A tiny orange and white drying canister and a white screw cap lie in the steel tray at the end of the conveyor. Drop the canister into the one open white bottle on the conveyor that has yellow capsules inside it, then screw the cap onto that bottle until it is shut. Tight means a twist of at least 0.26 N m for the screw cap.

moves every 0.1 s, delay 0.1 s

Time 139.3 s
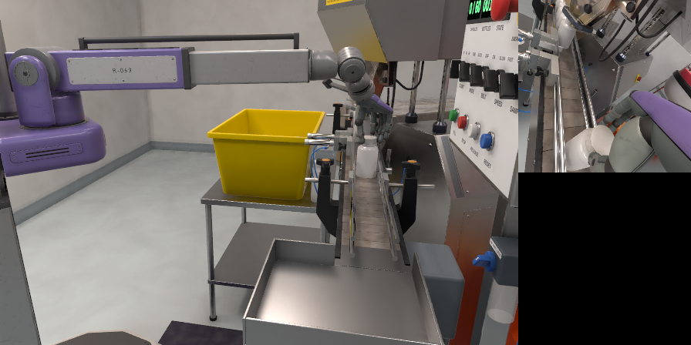C519 R575568524500600500585500552035t514520621i522569623m504570622r488565619l472566608e533522504

R504510499499550500500
R503510498500549500500
R503510498500550500500
R503510497499550500500
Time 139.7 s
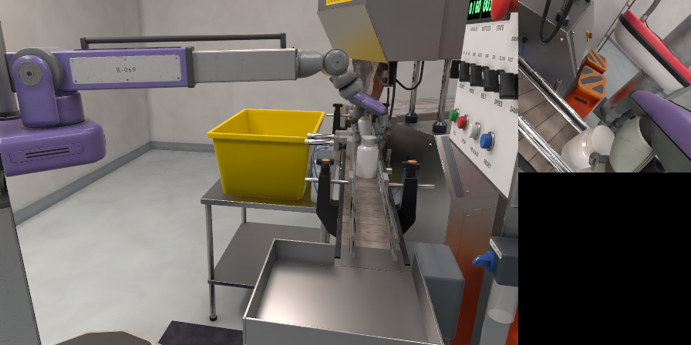C519 R575568524500600501599500487034t513520621i522569623m503570622r488565619l472566608e527521519

R503510497499550500500
R502510498499550500500
R502510497499550501500
R502510497499544501500
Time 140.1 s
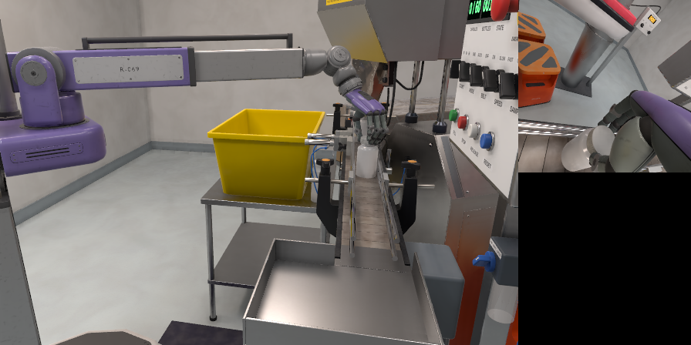C519 R575568524501600501568500427034t512521621i521569623m503570622r488565619l472566608e534522534

R502509498499527501500
hold
hold
hold
